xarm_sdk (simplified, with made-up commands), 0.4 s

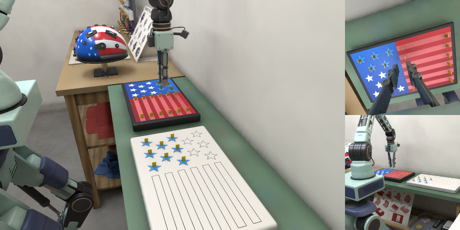R 531 170 100, 0 0 -100, 1 -100 0, 24. Base. Camera 331 -677 442, 23 84 -50, 96 -27 -1
arm.set_servo_cartesian([530.5, 170.1, 99.5, 179.8, 0.1, 0.3])
arm.set_gripper_position(148)
base.move(0.0, 0.0, 0.0)

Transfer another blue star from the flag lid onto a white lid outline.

arm.set_servo_cartesian([539.5, 228.6, 79.2, 180.1, 0.0, 0.3])
